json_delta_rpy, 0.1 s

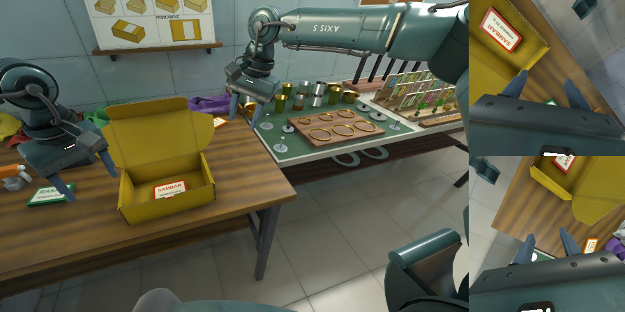R 530 -196 181, 8 19 -98, 69 70 19, 50. L 475 161 127, 0 0 -100, -54 84 -1, 74. Base. Camera 109 -28 438, 72 -25 -64, -33 -95 0

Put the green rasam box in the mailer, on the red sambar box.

{"left": {"position": {"x": 7.5, "y": 16.7, "z": -2.3}, "rotation": {"roll": 0.3, "pitch": -0.4, "yaw": 4.0}}}
